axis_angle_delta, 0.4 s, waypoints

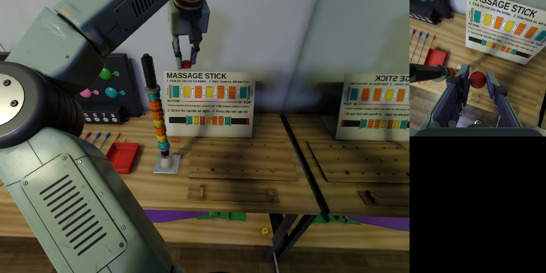R 767 178 427, 37 20 -91, 46 -89 -2, 28. Base. Head 11 42. Camera 238 17 624, 73 15 -67, 20 -98 0

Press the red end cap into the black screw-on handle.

position: -2.2 5.7 5.1; rotation: 0.10 -0.12 -0.99 2.6; gripper: 0.0
base: 0.0 0.0 0.0
head: -0.1 0.0
